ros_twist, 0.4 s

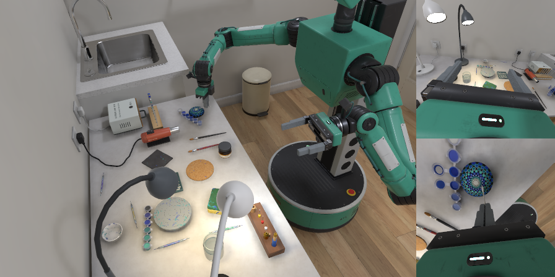R 583 -240 814, 1 -2 -100, -73 -68 0, 1. L 523 403 1093, 98 -16 -11, -17 -98 -5, 110. Base. Camera 937 931 1697, -21 -71 -67, -93 35 -8

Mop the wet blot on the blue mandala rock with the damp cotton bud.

right_twist: {linear: {x: 0.000, y: -0.001, z: 0.000}, angular: {x: 0.05, y: 0.03, z: 0.00}}
right_gripper: {position: 0.000}
left_twist: {linear: {x: 0.000, y: 0.000, z: 0.000}, angular: {x: 0.00, y: 0.00, z: 0.00}}
left_gripper: {position: 0.110}
cmd_vel: {linear: {x: 0.000, y: 0.000}, angular: {z: 0.000}}
